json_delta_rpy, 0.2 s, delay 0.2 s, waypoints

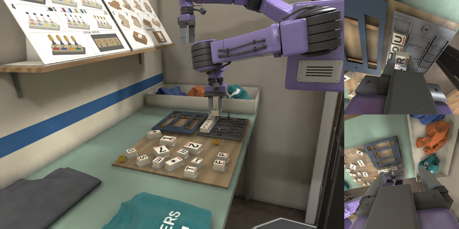R 597 -215 399, 0 0 -100, 0 -100 0, 94. L 417 -92 87, -1 1 -100, -99 -12 1, 33. Base. Camera 118 952 452, 43 -84 -33, -90 -44 -5

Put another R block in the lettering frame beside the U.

{"right": {"position": {"x": 0.0, "y": 0.6, "z": 0.0}}, "left": {"position": {"x": 21.4, "y": -71.1, "z": -8.1}, "rotation": {"roll": -0.9, "pitch": -0.6, "yaw": -4.6}, "grip": 0.25}}
